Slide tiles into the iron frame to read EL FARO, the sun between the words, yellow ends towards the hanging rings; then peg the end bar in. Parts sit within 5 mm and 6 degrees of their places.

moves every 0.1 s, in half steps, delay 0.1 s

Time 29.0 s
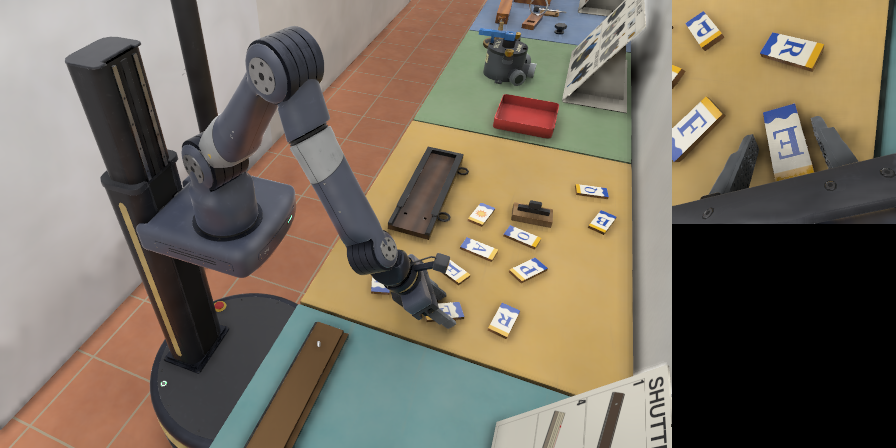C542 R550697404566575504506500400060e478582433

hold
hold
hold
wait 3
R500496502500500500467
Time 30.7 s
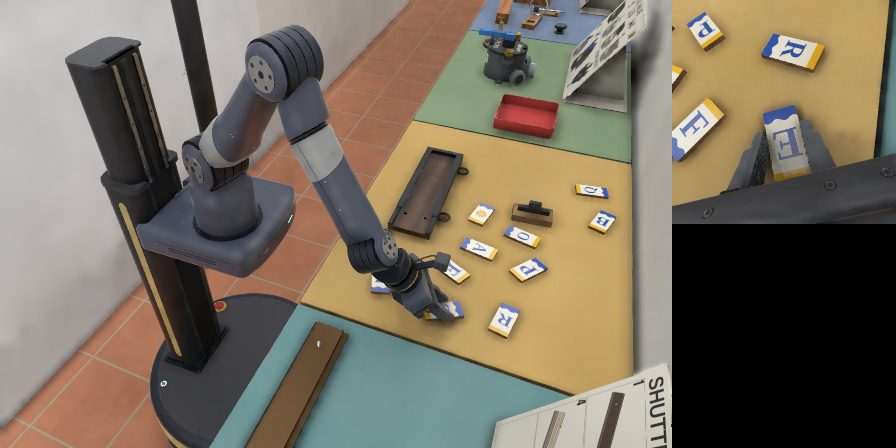C542 R550694404565576504507500400036e476579434

R496434538488462492500
R496442556486446494500
R494458568484434496500
R492474572484428498500
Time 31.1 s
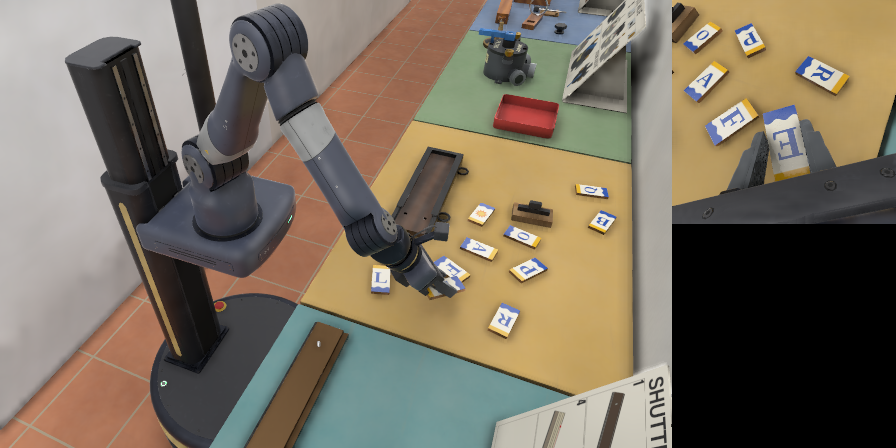C542 R549683414565574518537490407036e471574440

R490484570486426498500
R490490568490428500500
R488492568490428500500
R486496566490426500500
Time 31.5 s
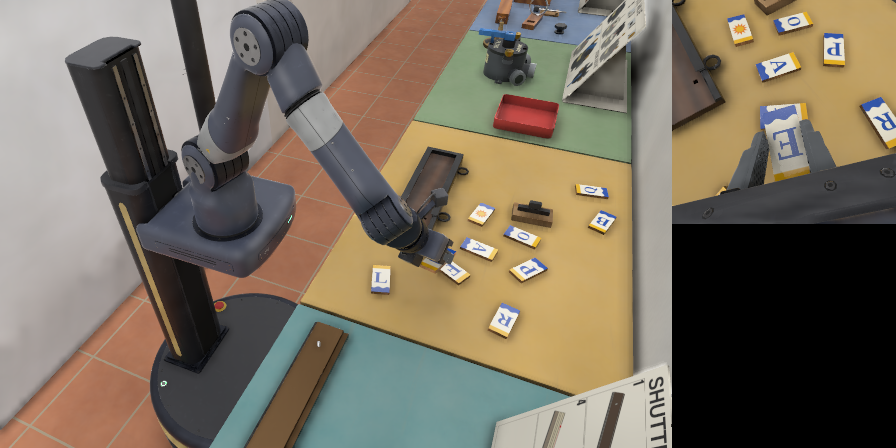C542 R548679429548577542579482442036e474574442

R486500562492428502500
R486502562492428504500
R484502560494428504500
R484504558496428504500
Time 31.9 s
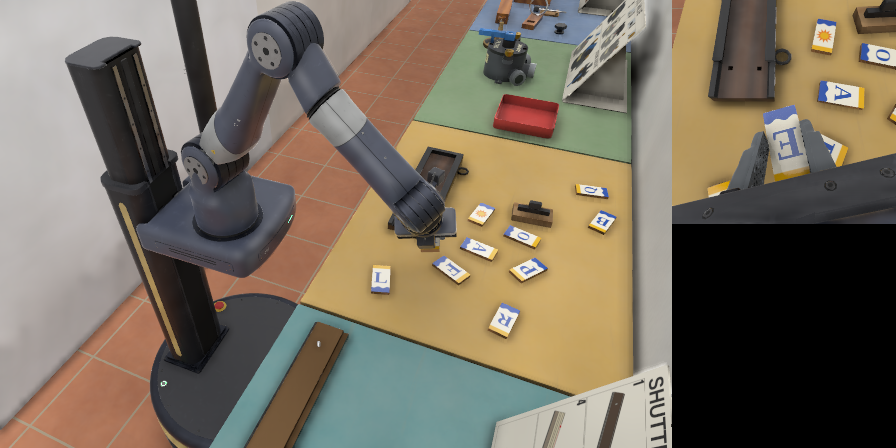C542 R545679443519581556598482494036e481577445

R484508556496428506500
R484508554496428510500
R484510552496428512500
R484512550498430514500
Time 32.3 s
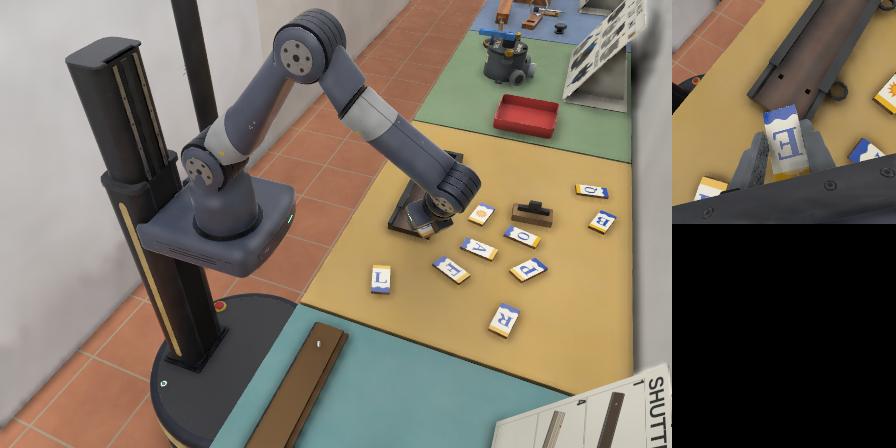C542 R542681455482583553587488547036e491583451

R484514548500432516500
R484518544500436516500
R486518538500444518500
R490514526500460514500
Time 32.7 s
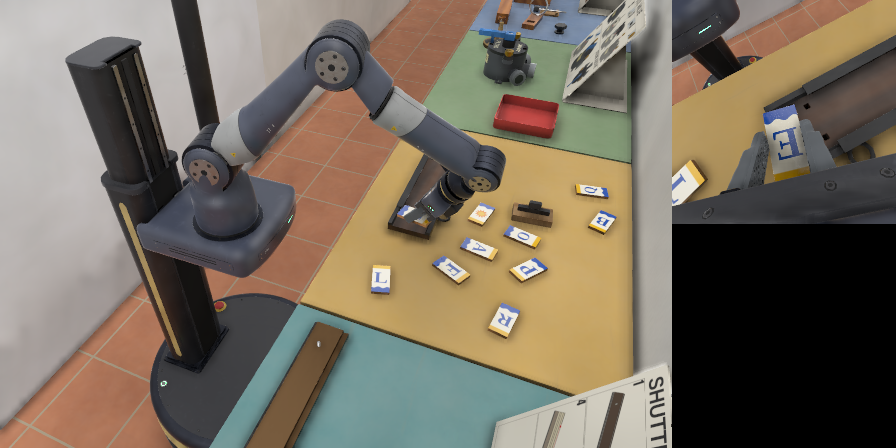C542 R539685465450579535554497584036e502592460

R494510516500476510500
R496504506500490504500
hold
hold
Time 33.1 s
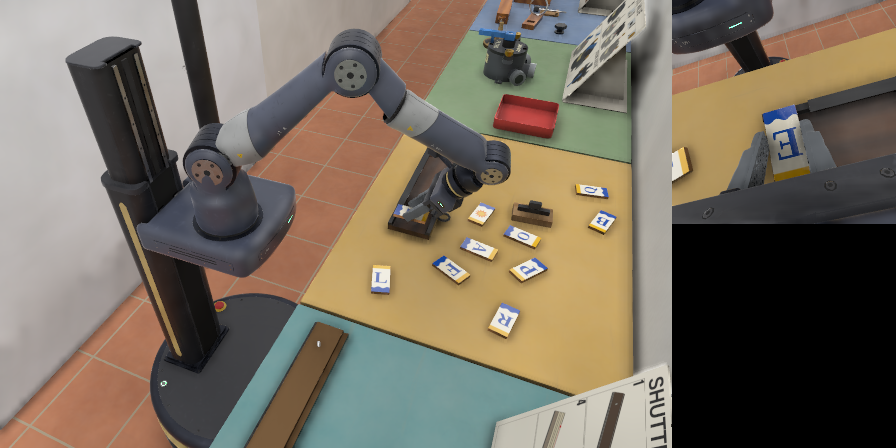C542 R538687468440575526540500592036e505595463

hold
R502506504500502500500
R508514508500504500500
R506518508
R502520504500502498500
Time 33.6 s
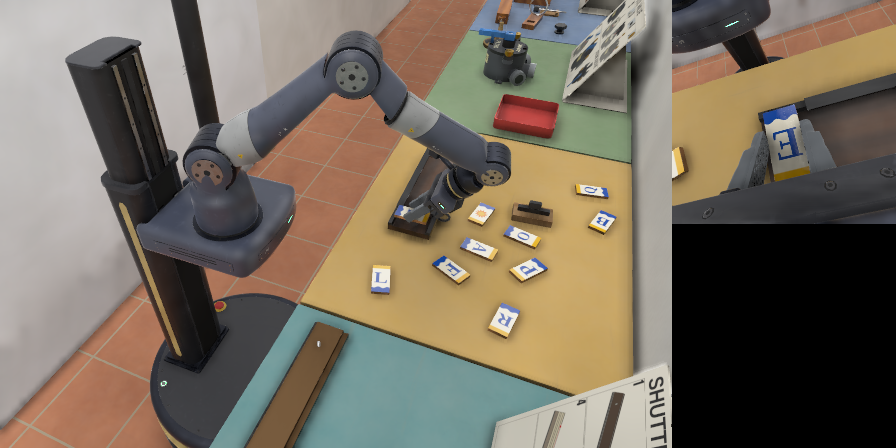C542 R540689469440575527542500591036e507597464

R500516500
R498510500500500500510
R496504500500500500508
hold
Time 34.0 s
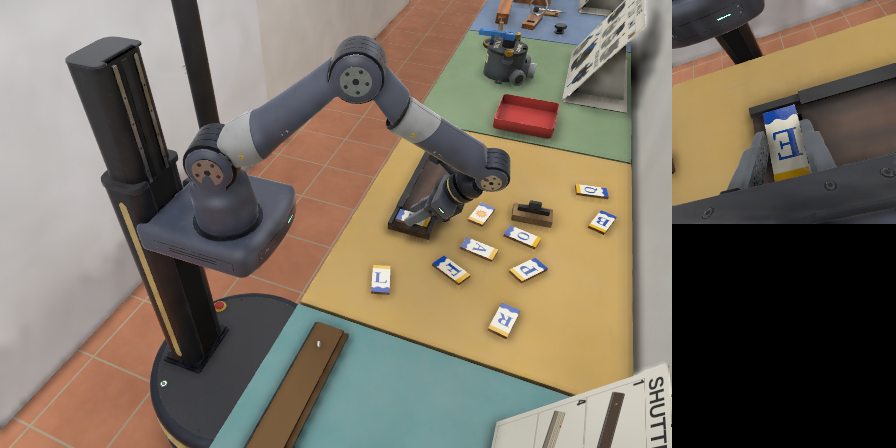C542 R540693470440575528542500591044e507598464

hold
R500500500
R504500510
R508498522
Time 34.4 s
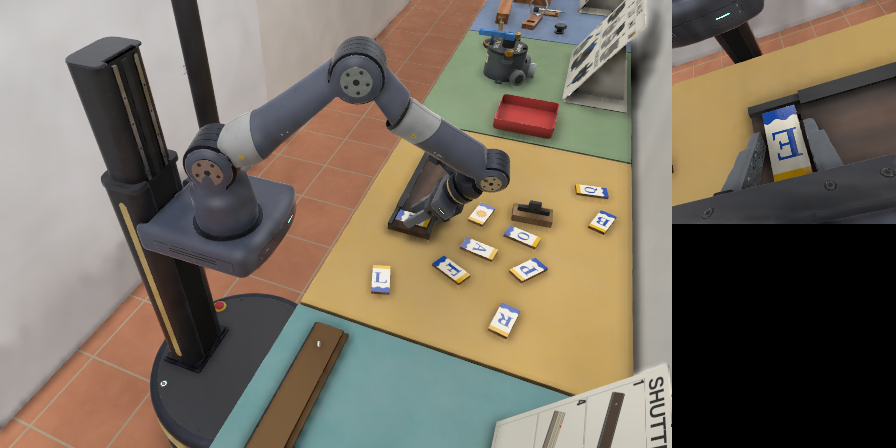C542 R540693471441576528542500591044e508598464

R512498532
R514498538
R516498540
R516498538
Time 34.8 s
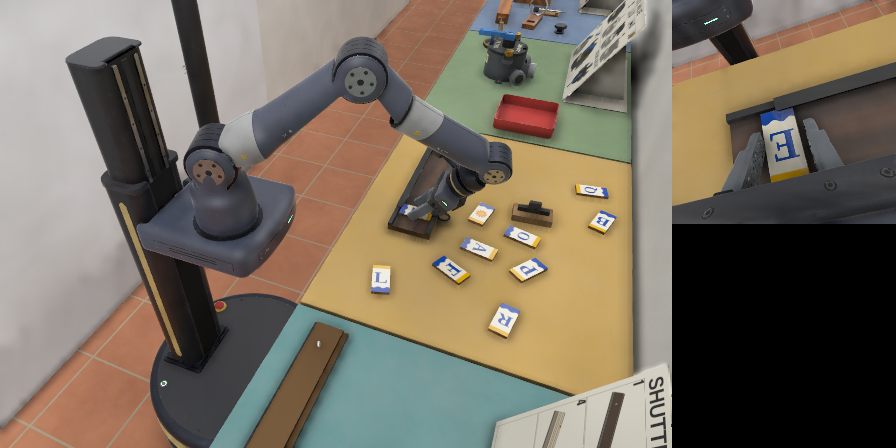C542 R544693478441576528542500591044e509600468

R512500530
R508498520
R502498510
hold
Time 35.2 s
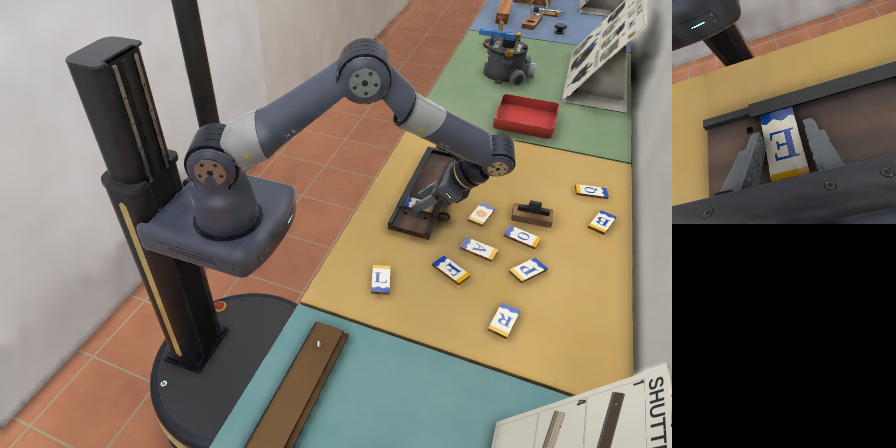C542 R546693483441576528542500591044e511602471

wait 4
R496498498
hold
R498498498
R498498498
hold
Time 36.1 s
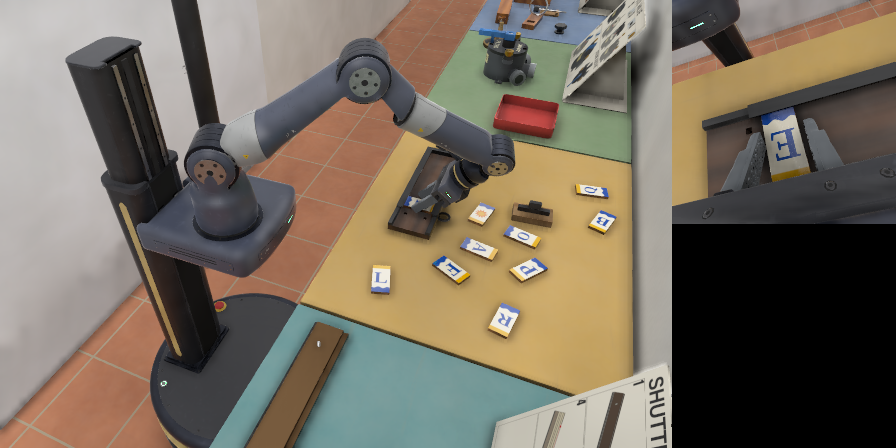C542 R546693483441576528542500591044e510602471

R498496498
R498482498
R494466494500498498516
R484456472494482486500
R474454448486464476500
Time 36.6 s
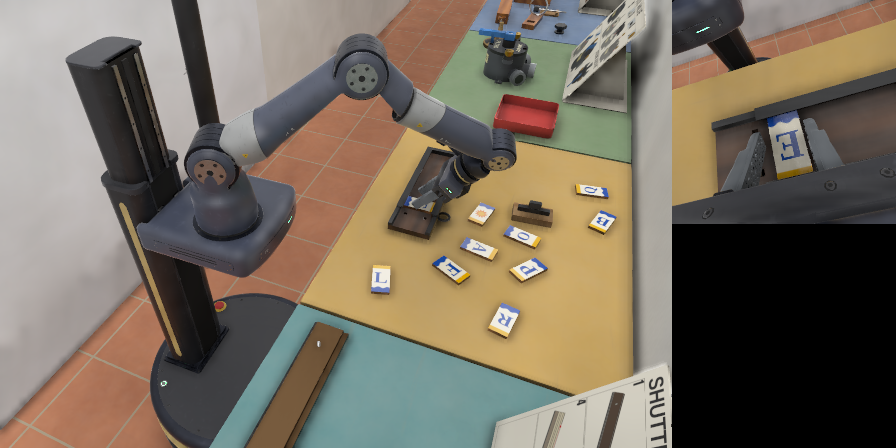C542 R545687480443579523537500593044e507596471

R464468428482448472500
R460488416480436474500
R460498412478426482500
R462502416480424490500
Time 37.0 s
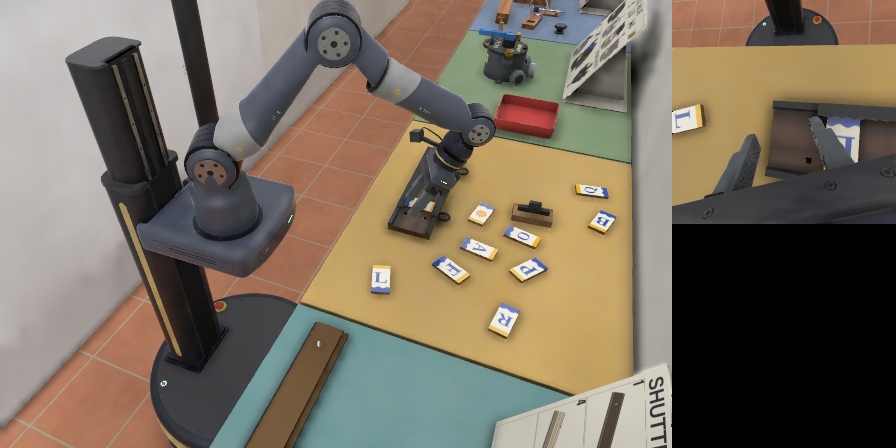C542 R537683464456589487494511599060e494582473

R462506418482422498500
R462508420482422504500
R464510422484422510500
R464510424488424516500
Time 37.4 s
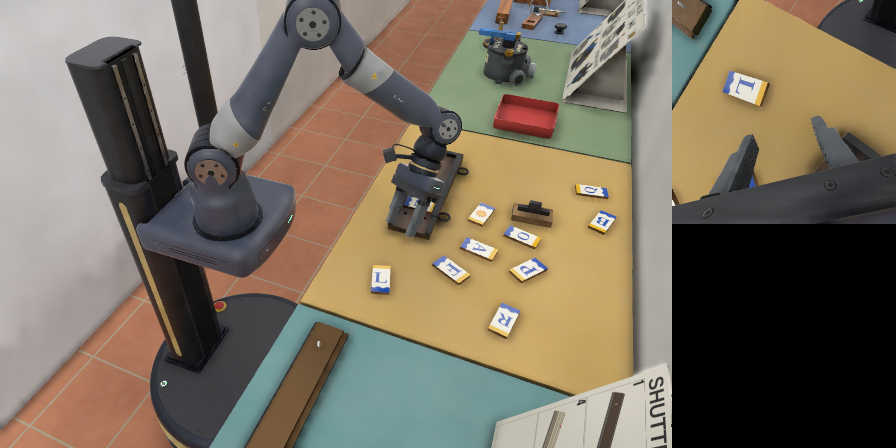C542 R529685447471584455440521577060e486576474

R464512426490424522500
R464516428490426526500
R468518436492432526500
R470518442496440526500
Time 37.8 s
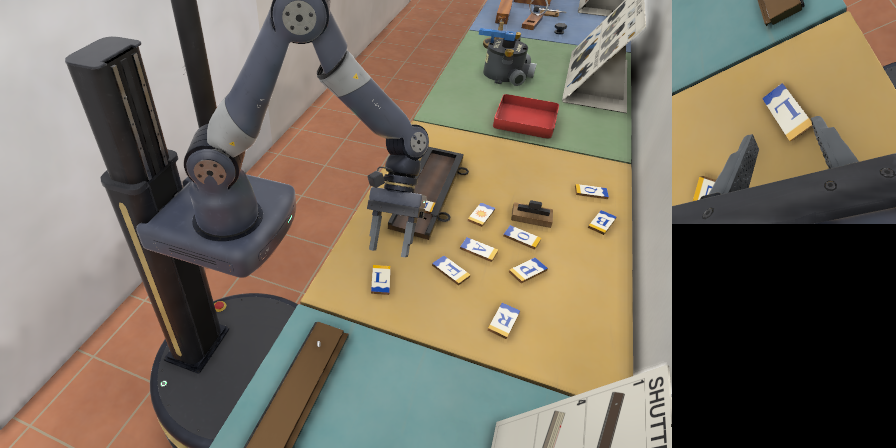C542 R522688431487577438406510533060e482573471

R478514458498458520500
R486508476498476512500
R492504490498490506500
hold
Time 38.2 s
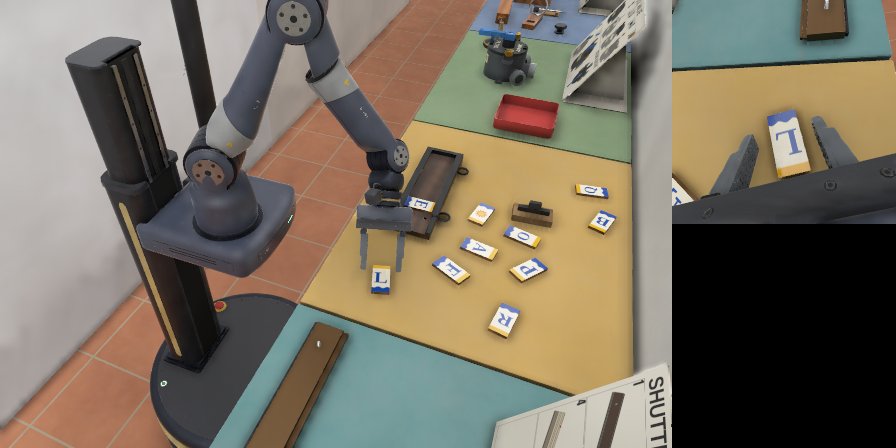C542 R519690425493575434401500511060e482573469

R498500498500500500500
hold
R500500498
R502510496
R502518494500502500500
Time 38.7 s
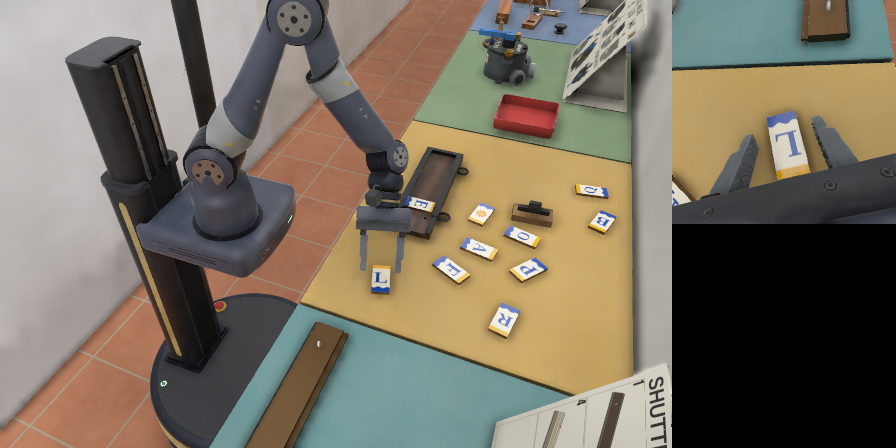C542 R519691425493575434401500511060e483573468

R502522494
R500522496500502498500
R500516498
R498510500
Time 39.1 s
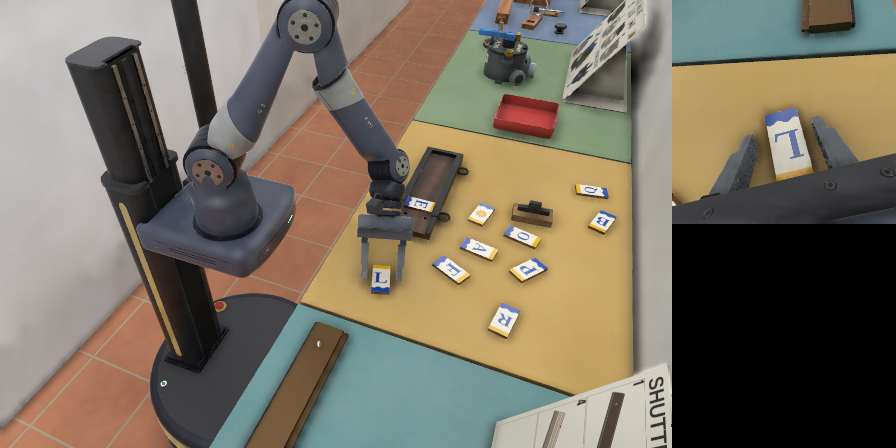C542 R519696424492575435401500513060e487576467

hold
hold
R500500500502500500466
hold
